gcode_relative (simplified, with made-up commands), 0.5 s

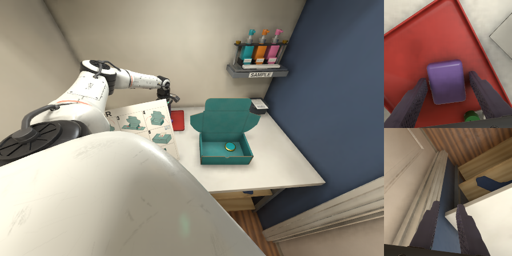R 478 -192 241, 34 8 -94, -24 97 0, 30. L 394 653 20, -4 6 -100, -85 -53 0, 74. Base. Head 50 44. Camera 123 64 558, 46 56 -69, 77 -64 0

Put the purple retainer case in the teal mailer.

T2 G91 G1 X0.0 Y0.0 Z0.0 A0.0 B0.0 C0.0 S62.9
